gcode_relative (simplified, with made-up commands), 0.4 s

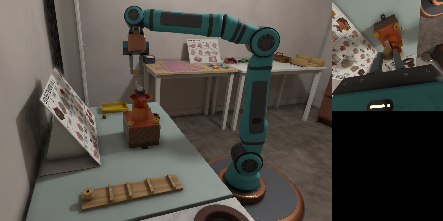R 579 -242 275, 15 38 -91, -94 35 0, 29. Base. Camera 957 650 506, -47 -79 -39, -87 50 4

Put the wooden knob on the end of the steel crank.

G91 G1 X-0.3 Y1.8 Z-3.0 A-0.1 B0.0 C-0.2 S20.5
